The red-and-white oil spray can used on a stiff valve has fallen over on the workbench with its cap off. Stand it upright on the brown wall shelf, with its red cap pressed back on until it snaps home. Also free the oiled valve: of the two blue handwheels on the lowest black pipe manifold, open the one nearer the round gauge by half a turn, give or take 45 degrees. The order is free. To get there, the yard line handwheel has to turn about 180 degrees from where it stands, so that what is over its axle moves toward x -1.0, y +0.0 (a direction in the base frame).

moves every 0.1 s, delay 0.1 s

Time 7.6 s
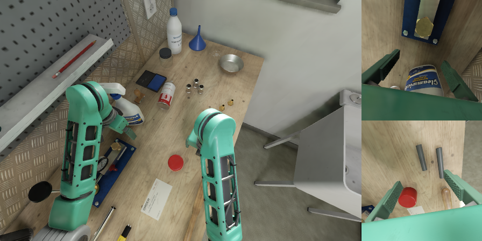C565 R519641281500600500589500455104e527604191 L437641302500600500411500545104e423612215

hold
B501495499
B503483498
B505468496
B507455494
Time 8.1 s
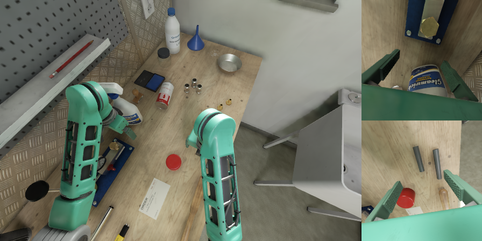C565 R519641281500600500589500455104e525604191 L436641303500600500411500545104e422612215

B509446492
B510443492
B509448492
B507458494
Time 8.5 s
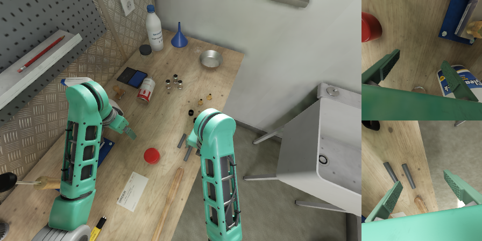C565 R519641281500600500589500455104e524604192 L437642302500600500411500545104e420612216

B504472496
B502488498
hold
hold
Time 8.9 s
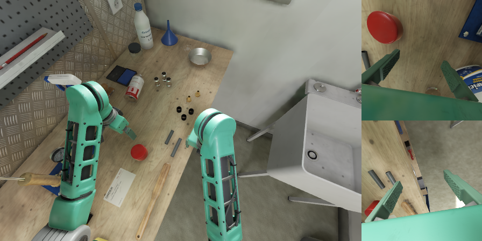C565 R519641281500600500589500455104e527604191 L437642302500600500411500545104e423612215

hold
hold
hold
R493499500502497500482 L502499504500505500482
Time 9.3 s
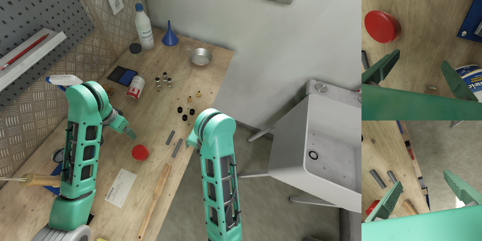C565 R519641281500600500589500455104e527604191 L437641302500600500411500545104e423612215

R483497500504492500500 L505498509499512500500
R467496500507485500500 L508496516498520500500
R455494500511479501500 L511494521498527501500e504483523
R445495500513475501500 L513493525498533500500
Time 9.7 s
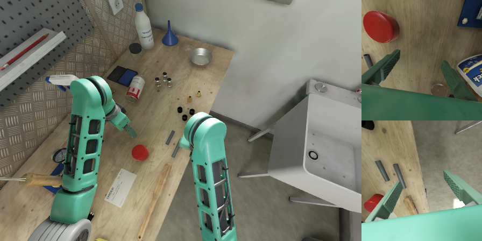C565 R511640281500600507595503468101e526606189 L439641307500600498421501561099e424610219

R443495499513474501500 L513494527497536500500
R442498500513474501500 L512495529497538499500e507489533
R444498500513474501500 L510494529498537499500e507490532
R443501499513474501500 L508495528498536498500e507489530
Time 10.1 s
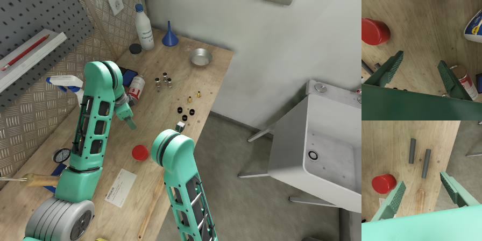C565 R488639281493597524600506504086e523610183 L444638317498600494459504591086e426603231

R441501498513474501500 L506495527497535498500e506487528
R442504498513474502500e496506491 L505497528497535498500e506490530
R446505498512475502500 L504497529497536498500
R459505499510481501500 L503498529498537497500
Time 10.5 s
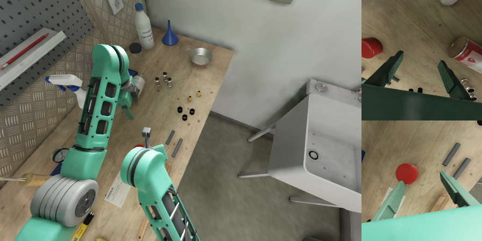C565 R466639281481591536592503539086e520614180 L446636328497600491507509599086e429598243

R472504499507488501500 L501498529498537496500
R486502499503494501500 L499499529497537496500
R495501500 L498499529497537496500
L496500529498536496500
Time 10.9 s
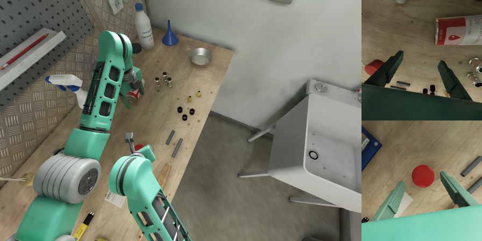C565 R456641280475588540585500553086e519615179 L446636340497599488555512583086e431592255

R500500500500500500500 L495501527498534496500
L493502527498534496500
Re500499500 L492501529497536495500e500489529
Re500498500 L490502530497537494500e499493530
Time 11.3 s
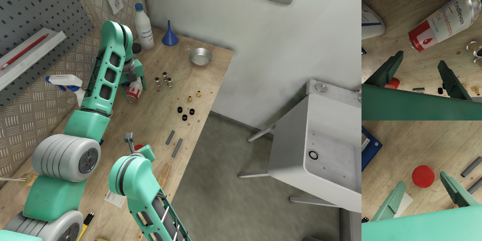C565 R455641280475588540585500553086e519615179 L444636352496599485590510542086e432584269

L488503530498536494500
L488503527498534494500
L488503525498531495500
L490502520499523496500
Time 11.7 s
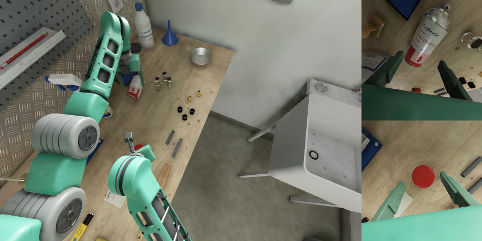C565 R455640280475588540585500553086e519614179 L440637362497599483600503501086e431580277

L494502513500515497500
L497502506500509499500
L498501503
L499500501500501500500
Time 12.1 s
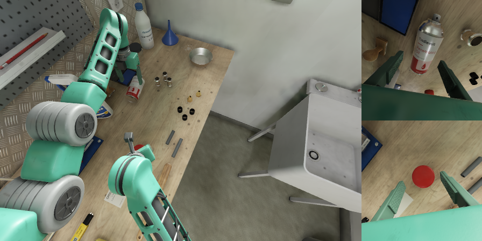C565 R455640280475588540585500553086e519614179 L437638367496598483598500481086e430576283

hold
hold
hold
R500503501 L502500498
R500507502e500500500 L503501496e501508496
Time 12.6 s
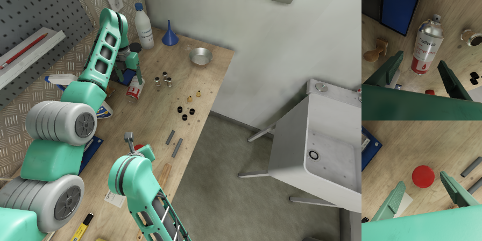C565 R455640280475588540585500553086e519614179 L437638367497598483598500481086e430575284

R499515504e500503500 L504506495
R498521505 L503513496
R498526506 L502522497
R498524506 L501526499
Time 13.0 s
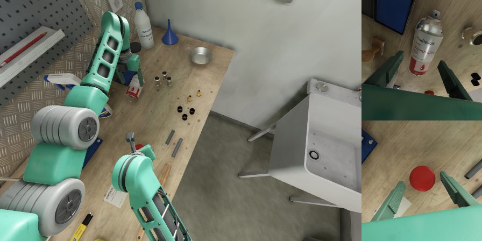C565 R455646282475588540585500553086e519614179 L438640365496598483598500481086e431578282

R498520504 L500529499
R499511503501499500500 L500526500
R499505502 L500519501501500500500
R500502500500500500469 L500513500501500500464
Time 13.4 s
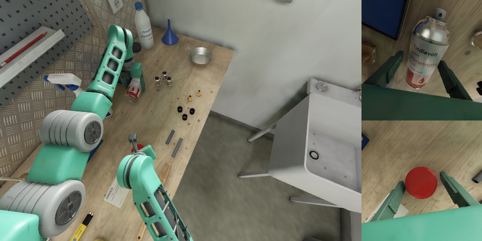C565 R454652283475588540584500554086e519616180 L439651365496598483598500481086e431584282

L500506500
R500500500 L500503500
hold
hold
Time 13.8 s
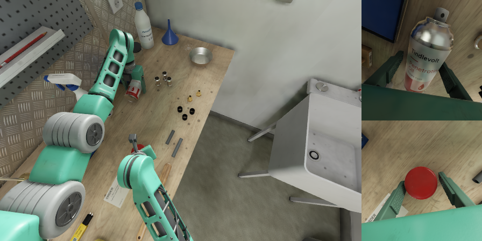C565 R454653283475588540584500554075e519616180 L439653365496599483598500481086e431586282

hold
hold
hold
hold
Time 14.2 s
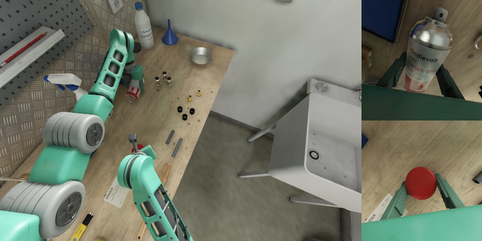C565 R454653283475588540584500554061e519616180 L439653365496599483598500481066e431586282

hold
R500499500 L500499500
R500493500500500500494 L500493500
R500484500 L500484500
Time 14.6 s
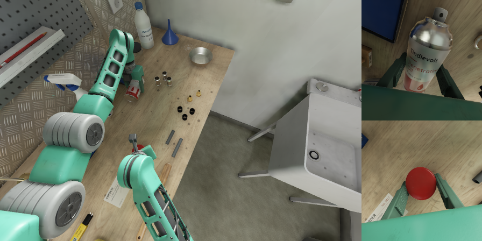C565 R454652283475588540584500554060e519616180 L439653365496599483598500481065e431586282

R502471501 L502471500
R506462503499502501500 L505463497501501499500
R519461507497506502500 L515466491505503498500
R532466510494510503500 L525476484508505497500
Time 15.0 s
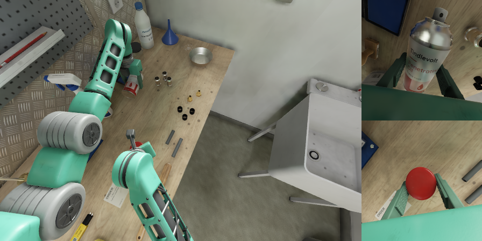C565 R456641284475588540585501552060e518614181 L440642364497599485598500480065e431583280

R544474512492513504500 L536490475510508497500
R549478515491515505500 L543496471512509496500
R553480516491517506500 L548498468514510495500
R555479517491518506500 L550498467515510495500
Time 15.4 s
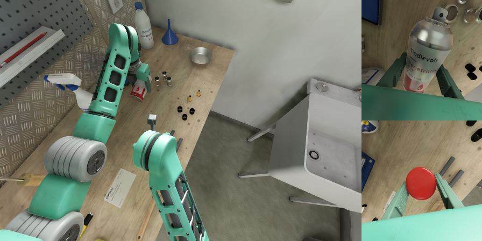C565 R473631289476591534593512535059e520610186 L454638355501600501595499470065e434591266

R557478517490518506500 L549498467515510495500
R556478518490518505500e511481521 L547499468514509495500
R556477518490518505500 L548498468515510495500
R556478517490518506500 L551497467515510495500
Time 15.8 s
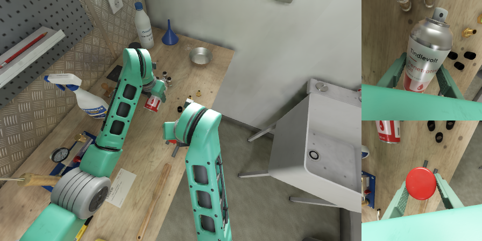C565 R495622296476593528597523509059e524606193 L474638342509597521590501457065e435603246

R556479517490518506500 L551497466515510495500
R556478518491518506500 L552496466516510495500
R556478518491518506500 L552496465516511495500
R556479517490518506500 L553496464516511495500
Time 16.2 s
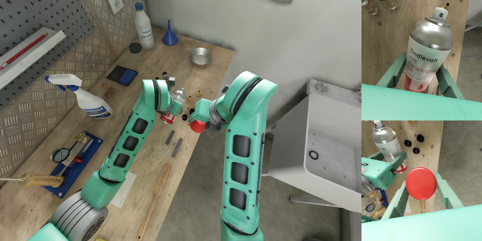C565 R517614303473594521594530482059e530598203 L494637328519590540584506446065e433611231

R554479517490517505500 L553495465516511494500
R550480516491516505490 L553495465516511494500
R536490511494513504500 L549496466514510495500
R521501505496509503500 L546496468513509496500
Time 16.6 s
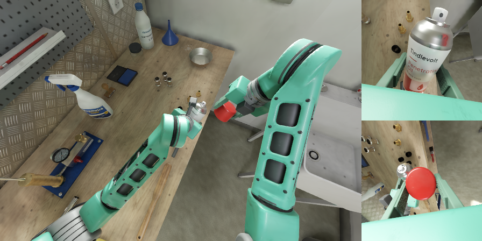C565 R538606309470594515584533457059e538587214 L515635314532578554576514436065e428616221

R503512498 L536497474511508496500
R493517495499502500500 L526497481508506497500
R490516495e495510491 L514498490505503498500
R492511497500500500500 L506498496
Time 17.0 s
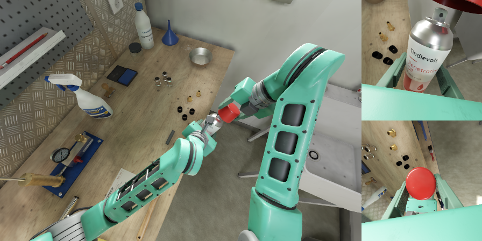C565 R539611308470594514581533451059e540588215 L528635305540569561570519431065e426618218

R496505498
R498503499
hold
Le505512503
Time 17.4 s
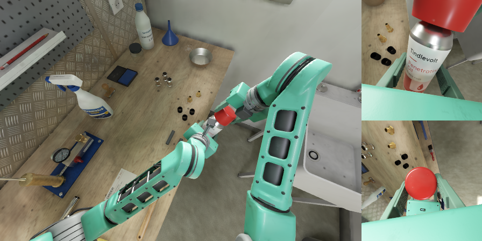C565 R537613308470594514581534452062e539590213 L529635304541567561570520431065e425619218

Le503511503
hold
R500500500
hold
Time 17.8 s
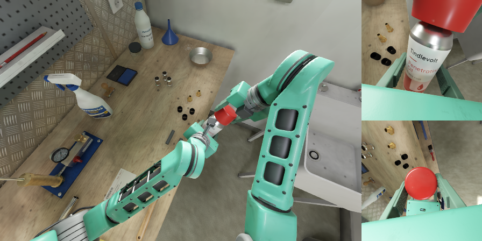C565 R537612308469594514581534452064e539589213 L529634304541568561570520432065e426620218

hold
R498505499499500501500
R497508499499499501500
R496510498
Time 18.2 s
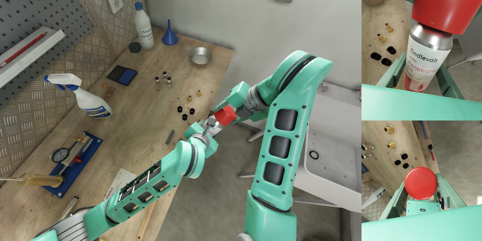C565 R537613307469594514581534451064e539589213 L529634304541567561570520432065e426620218

R496508498
R495508498
R495508498
R494509497499500500500
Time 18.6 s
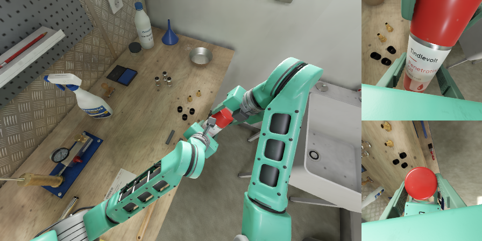C565 R536616307469594514581534452064e539592212 L528634304541568561570520432065e426620218

R493511496
R493510496
R494509497
hold
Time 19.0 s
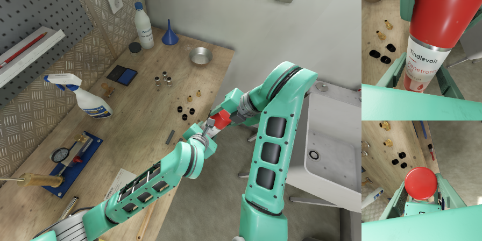C565 R535618306470594514581533452064e538594211 L528636304540569561570520432065e425620218

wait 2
R494510497
R492512496
R492513495
R492512496
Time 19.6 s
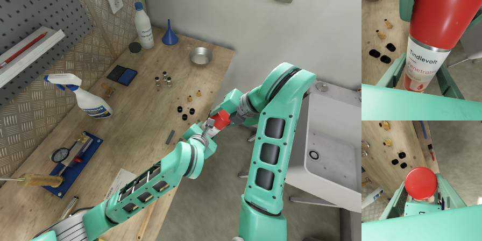C565 R534618306470594515581533452064e538594210 L528636304540569560570520432066e425620218

hold
hold
hold
R494511497
R493512496
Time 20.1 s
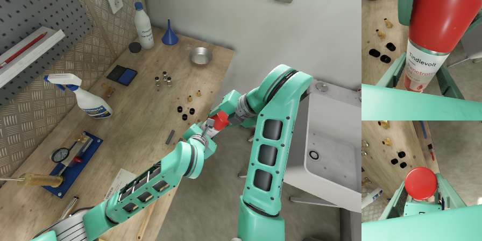C565 R534619306470594515581533452064e537595210 L527637304539569560570520432065e426620218

hold
hold
R495510497 L505488503
hold
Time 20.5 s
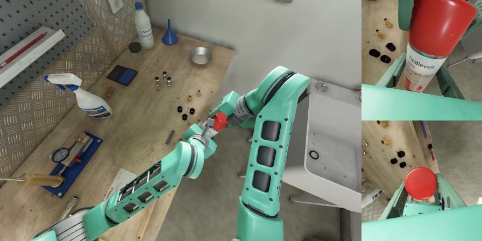C565 R533620305470594515581533452064e537595209 L528636304539569560570520432066e426620218

hold
hold
R497499499500500500500e498497499 L505485503
R500489500502500497500e498493497 L505481503503500497500e503500502
R500477500505498494500 L505473503505499494500
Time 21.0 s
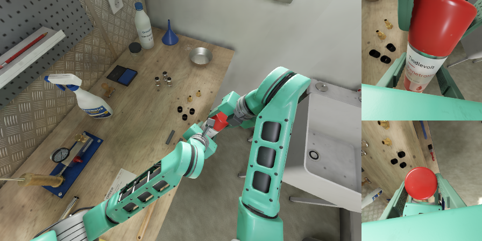C565 R533619305471594516581533452064e537596209 L528636304540569561570520432065e426621218

R498471499506496491500 L504470503506497491500
R495463499508495488500 L503463503508495488500
R494461499508494486520 L502461503509494486500
R492460497509493485500 L502460503510493485500
